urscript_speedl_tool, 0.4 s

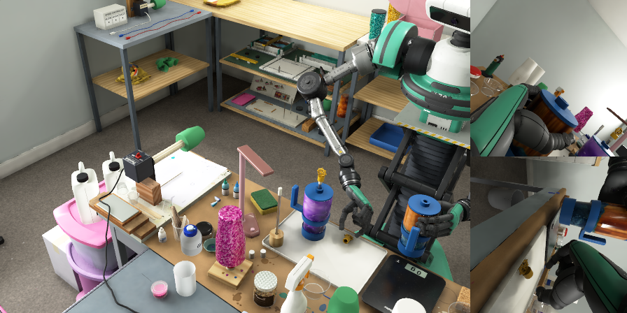R 363 996 996, -50 54 -68, 81 2 -58, 23, tips 16 20 124, 15 71 125, 6 44 74, -10 40 66, -22 39 59. L 524 867 937, -99 5 16, 17 23 96, 69, tips 36 -6 123, 20 -93 124, 3 -89 125, -14 -86 122, -29 -85 109. Base. Camera 1051, 0 58 81, 100 0 0

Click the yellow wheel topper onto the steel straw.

speedl(in_tool([0.035, -0.005, 0.022, -0.05, -0.21, 0.04]), a=5) # right
rq_move(194) # right
set_thumb([-0.002, -0.008, 0.002]) # right
set_index([-0.001, 0.014, 0.002]) # right
set_middle([0.000, -0.002, 0.001]) # right
set_ring([0.000, 0.000, 0.004]) # right
set_little([0.000, 0.000, 0.000]) # right
speedl(in_tool([0.000, 0.000, 0.000, 0.00, 0.00, 0.00]), a=5) # left
rq_move(110) # left
set_thumb([0.000, 0.000, 0.000]) # left
set_index([0.000, 0.000, 0.000]) # left
set_middle([0.000, 0.000, 0.000]) # left
set_ring([0.000, 0.000, 0.000]) # left
set_little([0.000, 0.000, 0.000]) # left
set_base([0.000, 0.000, 0.000])
